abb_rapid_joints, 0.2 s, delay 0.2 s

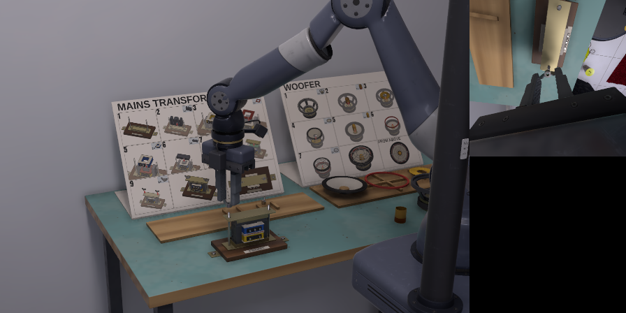R joints -42 39 83 0 57 -73, 413 318 131, 0 0 -100, -90 -43 0, 27. Torso joints 505. Base. Camera -784 857 689, 86 -40 -33, -42 -91 0
MoveAbsJ [-42.0,39.2,83.4,-0.2,57.3,-73.5], vmax, fine, tool0;
g_MoveTo 26.8;
Set_torso [505.0];
Set_base [0.0,0.0,0.0];

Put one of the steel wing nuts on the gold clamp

MoveAbsJ [-42.6,39.5,83.4,-0.2,57.1,-76.8], vmax, fine, tool0;
g_MoveTo 17.0;
Set_base [0.0,0.1,0.0];
